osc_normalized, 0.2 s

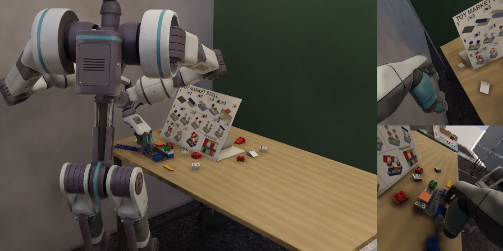R 422 -20 28, 10 -8 -99, -71 -70 -2, 14, tips 25 34 133, 26 80 135, 9 56 79. L 703 163 172, -10 -7 -99, -77 63 3, 24, tips 24 -27 133, 25 -89 135, 9 -55 92. Base. Camera -1552 -538 826, 94 15 -32, 16 -99 0

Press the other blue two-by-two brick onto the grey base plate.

[0.002, -0.011, -0.031, -0.016, 0.012, 0.014, 1.00, 0.000, 0.000, 0.000, 0.000, 0.000, 0.000, 0.000, 0.000, 0.000, 0.000, 0.000, 0.000, 0.000, 0.000, 0.000, 0.60, 0.000, 0.000, 0.000, 0.000, 0.000, 0.000, 0.000, 0.000, 0.000, 0.000, 0.000, 0.000]
